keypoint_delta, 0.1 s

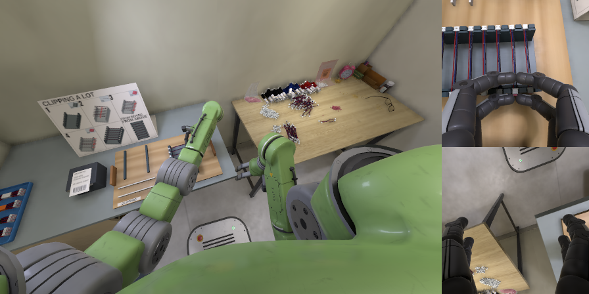R 147 589 229, 0 99 10, -100 -1 4, 126, tips 18 -79 144, 18 79 144, -18 79 144, -18 -78 144. L -168 654 416, -54 83 -14, -27 -1 96, 0, tips 18 7 130, 18 -7 130, -18 -8 130, -18 9 131. Base. Camera 710, 0 85 53, 100 0 0

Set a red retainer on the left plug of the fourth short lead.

R499500500501500500501500500t500500500i500500500m500501500r500500499 L493498502511506496513506496t500499499i500502499m500504498r500496498 B500500500
